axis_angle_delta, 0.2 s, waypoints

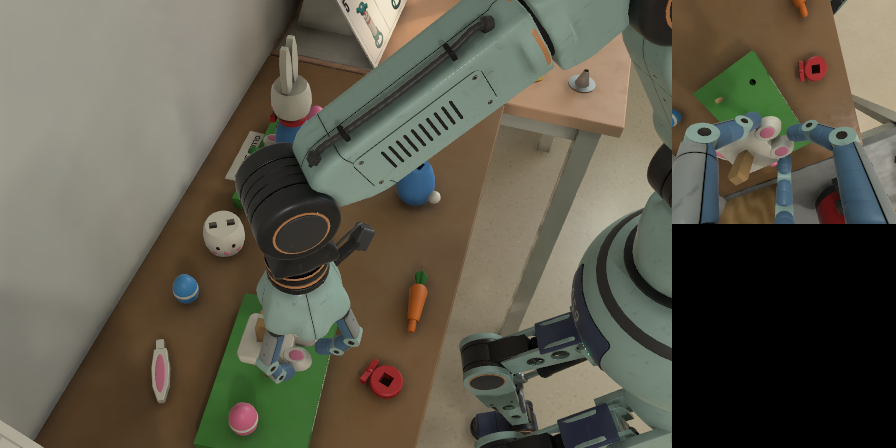R 447 145 119, -5 1 -100, -24 97 2, 43, tips 0 -38 147, 11 6 139, -33 19 147. Base. Camera 434 507 807, -3 -61 -79, -100 5 0

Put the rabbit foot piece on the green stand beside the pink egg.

position: 0.0 0.0 -3.5; rotation: -0.30 -0.94 0.14 2.7; gripper: 2.6; thumb: 0.1 2.0 -0.6; index: 0.0 0.0 0.0; middle: 1.7 -2.4 -0.9
base: -0.1 0.0 0.0
